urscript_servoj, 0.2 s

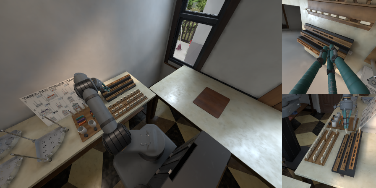R joints -49 51 63 55 -58 70 -56, 692 -51 150, 12 -54 -83, -79 45 -41, 10. Torso joints 779. Base. Camera -1 118 829, 49 -42 -76, -65 -76 0
servoj([-0.8600, 0.8820, 1.0963, 0.9656, -1.0056, 1.2156, -0.9812])
rq_move(234)
set_torso([0.779])
set_base([0.000, 0.000, 0.0000])

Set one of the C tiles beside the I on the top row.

servoj([-0.7041, 0.7219, 1.1239, 0.8203, -0.9680, 1.2472, -1.0366])
rq_move(239)
set_base([0.000, 0.000, -0.0001])
